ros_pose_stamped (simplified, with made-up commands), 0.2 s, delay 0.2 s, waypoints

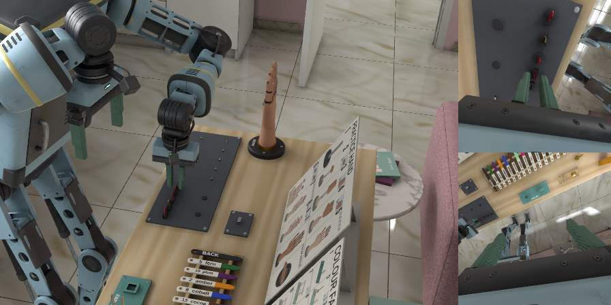R 401 -321 429, 0 0 -100, 0 -100 0, 110. L 348 77 38, -1 0 -100, -98 -20 1, 18. Base. Camera 1004 -1190 1100, -31 77 -56, 92 39 3
right_pose: {position: {x: 0.4009, y: -0.3214, z: 0.4295}, orientation: {x: -1.000, y: 0.000, z: 0.001, w: 0.000}}
right_gripper: {position: 0.1100}
left_pose: {position: {x: 0.3482, y: 0.0770, z: 0.0384}, orientation: {x: 0.773, y: -0.634, z: -0.003, w: 0.002}}
left_gripper: {position: 0.0181}
base: {forward: 0.0000, left: 0.0000, turn_left: 0.000}

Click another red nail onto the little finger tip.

right_pose: {position: {x: 0.4013, y: -0.3217, z: 0.4295}, orientation: {x: -1.000, y: 0.000, z: 0.000, w: 0.000}}
left_pose: {position: {x: 0.3482, y: 0.0771, z: 0.0386}, orientation: {x: 0.770, y: -0.638, z: -0.003, w: 0.002}}
left_gripper: {position: 0.0001}
base: {forward: -0.0002, left: 0.0002, turn_left: 0.000}
